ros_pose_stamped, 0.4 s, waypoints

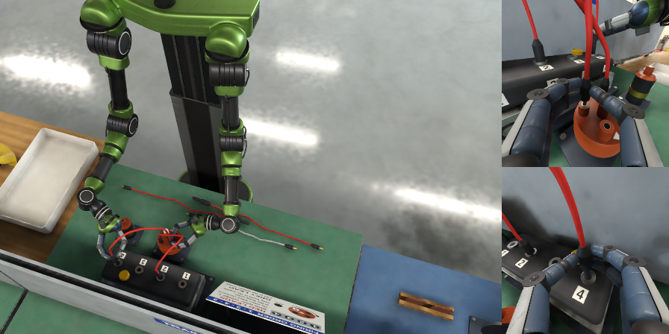R 664 -52 215, 81 44 -39, 48 -88 -1, 15, tips 0 -17 145, 12 15 146, -12 14 146. L 516 117 142, 76 -64 -12, -65 -76 -2, 9, tips 0 14 145, 12 -12 146, -12 -12 146. Base. Camera 1087 631 1852, -50 -16 -85, -31 95 0
right_pose: {position: {x: 0.6641, y: -0.0524, z: 0.2150}, orientation: {x: -0.808, y: -0.202, z: -0.536, w: 0.141}}
right_gripper: {position: 0.0148}
right_thumb: {thumb_x: 0.0000, thumb_y: -0.0171, thumb_z: 0.1445}
right_index: {index_x: 0.0115, index_y: 0.0152, index_z: 0.1463}
right_middle: {middle_x: -0.0115, middle_y: 0.0144, middle_z: 0.1456}
left_pose: {position: {x: 0.5163, y: 0.1175, z: 0.1417}, orientation: {x: 0.701, y: -0.265, z: 0.623, w: 0.223}}
left_gripper: {position: 0.0091}
left_thumb: {thumb_x: 0.0000, thumb_y: 0.0138, thumb_z: 0.1449}
left_index: {index_x: 0.0115, index_y: -0.0125, index_z: 0.1459}
left_middle: {middle_x: -0.0115, middle_y: -0.0122, middle_z: 0.1462}
base: {forward: 0.0000, left: 0.0000, turn_left: 0.000}

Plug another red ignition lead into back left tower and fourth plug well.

right_pose: {position: {x: 0.6641, y: -0.0533, z: 0.2103}, orientation: {x: -0.808, y: -0.202, z: -0.535, w: 0.140}}
right_gripper: {position: 0.0000}
right_thumb: {thumb_x: 0.0000, thumb_y: -0.0005, thumb_z: 0.1381}
right_index: {index_x: 0.0115, index_y: -0.0027, index_z: 0.1383}
right_middle: {middle_x: -0.0115, middle_y: 0.0004, middle_z: 0.1396}
left_pose: {position: {x: 0.5163, y: 0.1177, z: 0.1366}, orientation: {x: 0.702, y: -0.265, z: 0.622, w: 0.223}}
left_gripper: {position: 0.0000}
left_thumb: {thumb_x: 0.0000, thumb_y: -0.0055, thumb_z: 0.1357}
left_index: {index_x: 0.0115, index_y: 0.0034, index_z: 0.1390}
left_middle: {middle_x: -0.0115, middle_y: 0.0028, middle_z: 0.1399}
base: {forward: -0.0002, left: 0.0001, turn_left: 0.000}
